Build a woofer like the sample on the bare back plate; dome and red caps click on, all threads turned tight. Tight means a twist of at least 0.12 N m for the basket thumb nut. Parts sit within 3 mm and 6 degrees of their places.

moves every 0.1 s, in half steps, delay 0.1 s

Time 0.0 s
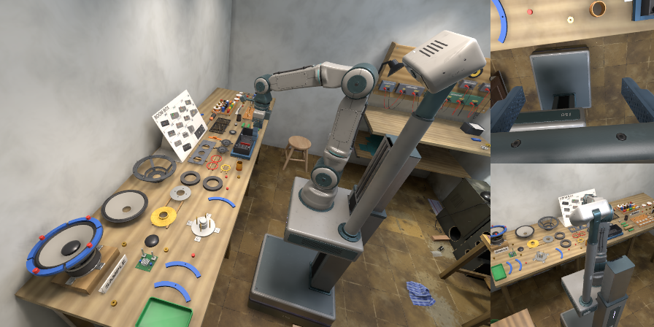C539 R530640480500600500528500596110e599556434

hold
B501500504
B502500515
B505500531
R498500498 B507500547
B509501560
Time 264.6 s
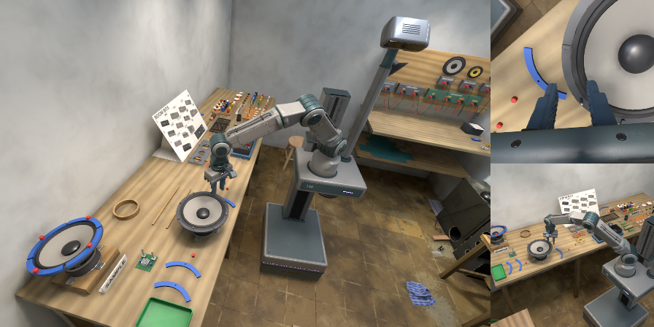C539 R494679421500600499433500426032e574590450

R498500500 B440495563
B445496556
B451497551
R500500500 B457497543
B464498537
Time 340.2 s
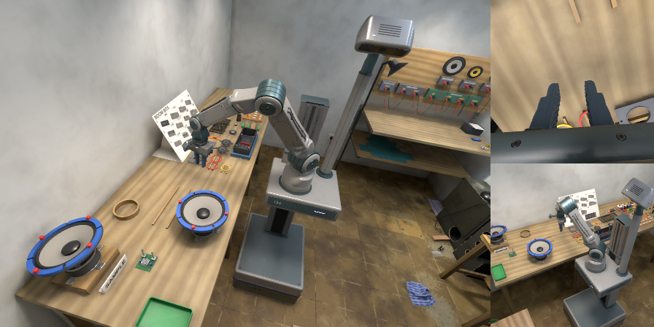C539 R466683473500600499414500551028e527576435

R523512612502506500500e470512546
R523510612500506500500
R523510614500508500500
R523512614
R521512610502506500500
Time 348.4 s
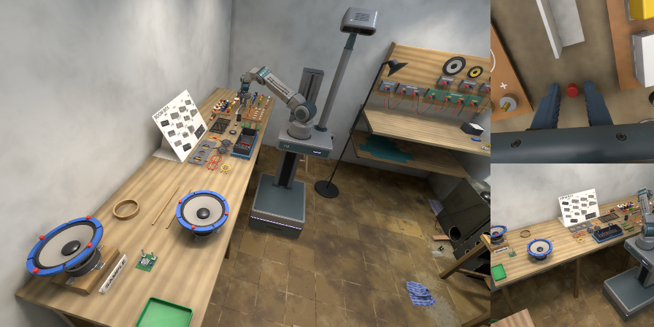C539 R520714719500600500409500541012e546623642

hold
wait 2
R500470498
R499438490e498462478
R495418463e492436455
R493428433e485424435
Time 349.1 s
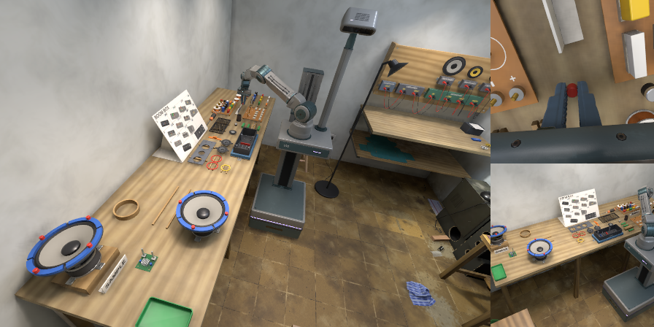C539 R519704716500600500409500541012e546616638

R491450407
R491472391
R489486383
R489488383
R489488383
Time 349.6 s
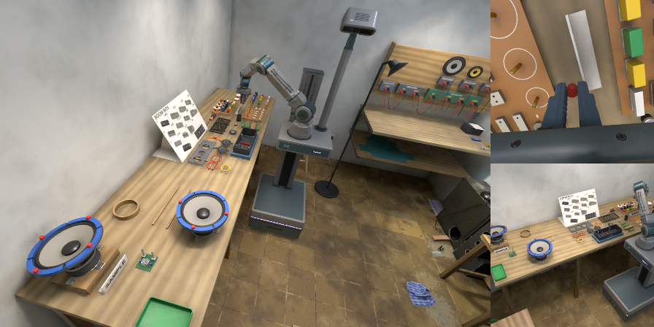C539 R517696690500600500409500541012e543596617

R489488385e501450414
R489488383
R489490383
R489490385
R489490385
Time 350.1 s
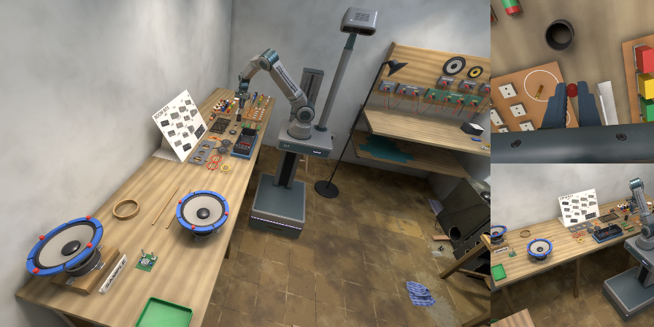C539 R514694660500600500409500541012e546584596

R489488385e521466419
R489488383500498498500
R487488383
R487490383
R489490385
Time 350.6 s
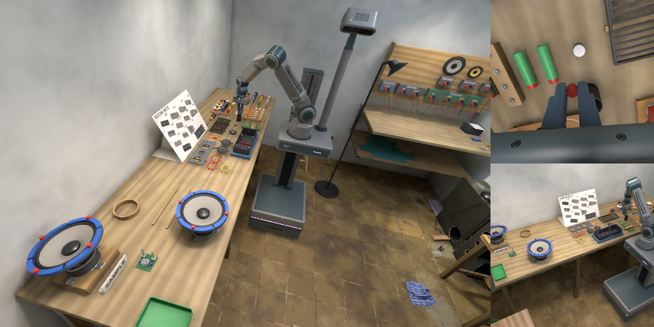C539 R511691631500600500409500541012e552576577

R489490385
R489488383e533482436
R489488383e533484436
R489490383e535488441
R489490385e534490447
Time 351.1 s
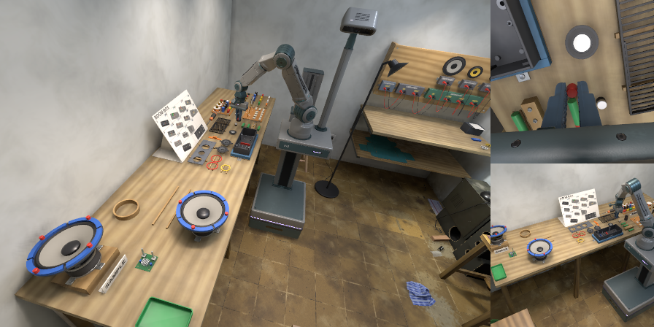C539 R509688602500600500409500541012e561572562

R489490385e534492449
R489490385e532494450
R489490383e530498452
R487488383e530500452
R487488383e526504452
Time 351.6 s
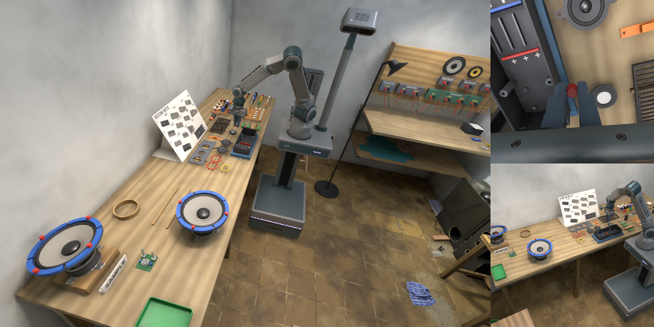C539 R506686572500600500409500541012e569571549

R489490385
R489490385
R489492385
R489490383
R489490383
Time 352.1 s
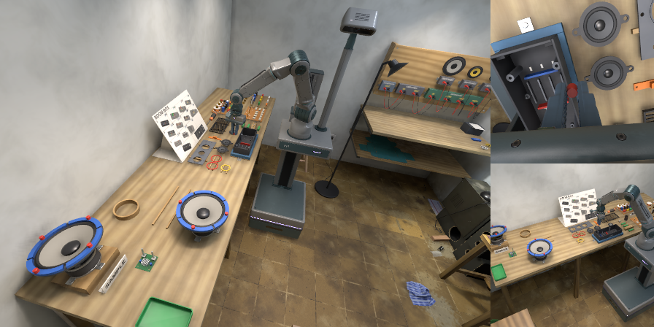C539 R503683543501600500409501541012e574573538

R489490383e514522449
R489490385
R489490385
R489490385
R489490385
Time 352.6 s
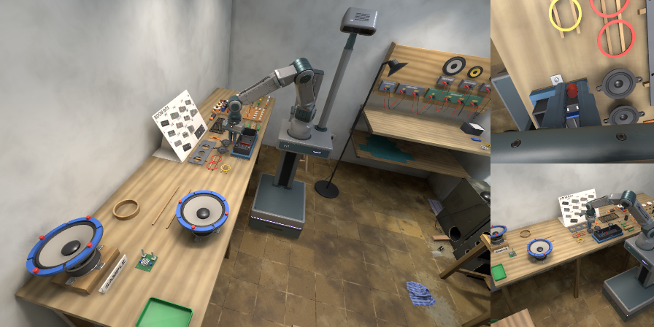C539 R500680514501600500409500541012e576580526

R489490383e502538452
R489490387
R488492395
R491494413
R493494433
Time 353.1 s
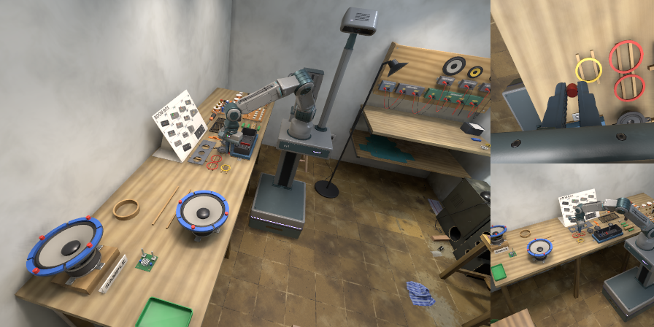C539 R498678487500600500409500541012e575590515

R497496462
hold
hold
hold
hold
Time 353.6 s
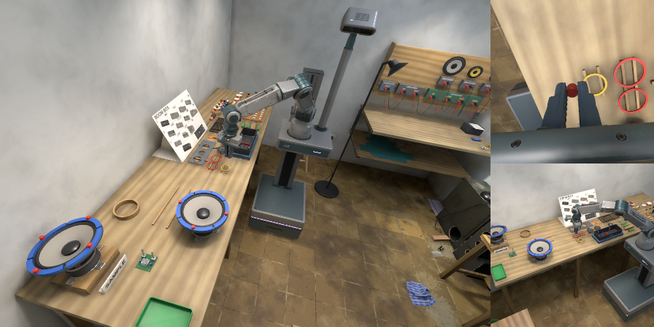C539 R497678482500600500409500541012e574591514

B503500500
B513500500
B526500500
B541500500
B552500500
B561500500
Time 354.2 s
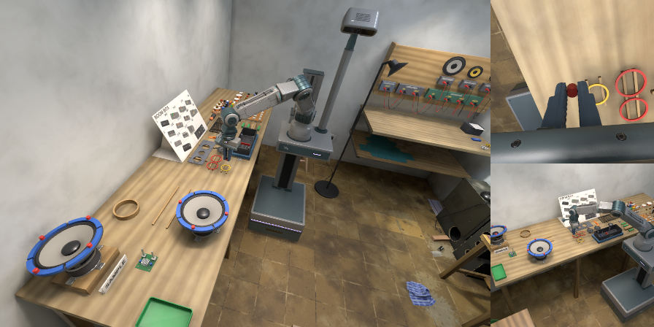C539 R495678471500600500409500541012e571591500

B565500500
B567500499
B565500499
B560500499
B551500500
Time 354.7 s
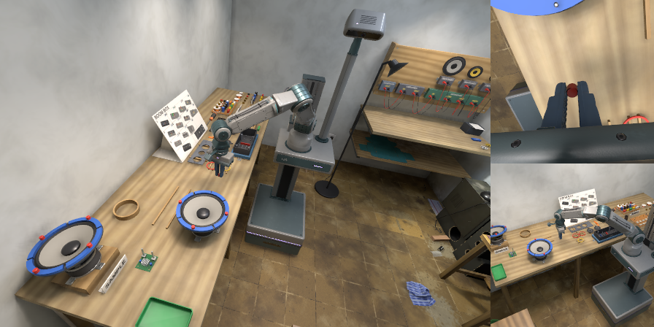C539 R487678439500600500409500541012e563591468

B540500500
B526500500
B512500500
hold
hold
